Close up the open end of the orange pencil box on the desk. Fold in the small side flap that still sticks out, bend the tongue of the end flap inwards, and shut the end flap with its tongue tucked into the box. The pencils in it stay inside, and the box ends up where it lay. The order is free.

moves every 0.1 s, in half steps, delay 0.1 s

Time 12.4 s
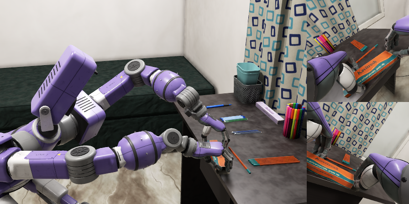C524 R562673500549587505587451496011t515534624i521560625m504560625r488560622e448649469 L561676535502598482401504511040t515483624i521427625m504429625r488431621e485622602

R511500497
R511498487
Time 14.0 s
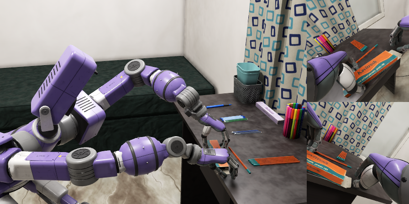C524 R565675492549587505587451495010t515535624i521560625m504560625r488560622e448651469 L561676535502598482401504511040t515483624i521427625m504429625r488431621e485622602

R500500500 Lt500484498r500503499
Rt500499500
hold
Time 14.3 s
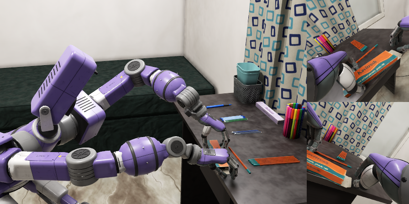C524 R564675492549587505587451496011t515534624i521560625m504560625r488560622e448651469 L561676535502598482401504511040t515483624i521427625m504429625r488432621e485622602

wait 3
R498500506
R494498511
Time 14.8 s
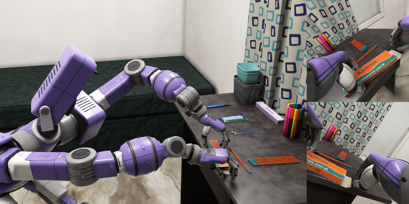C524 R564675492549587505587451496011t515534624i521560625m504560625r488560622e448651469 L561676535502598482401504511040t515483624i521427625m504429625r488432621e485622602

R496496513
R498494512
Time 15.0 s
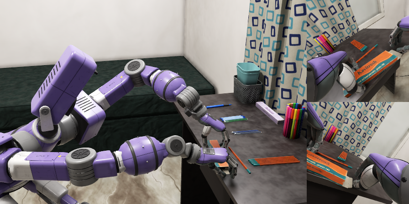C524 R564674494550587505587451496011t515534624i521560625m504560625r488560622e448650468 L561676535502598482401504511040t515483624i521427625m504429625r488432621e485622602

R499494515
R499494516
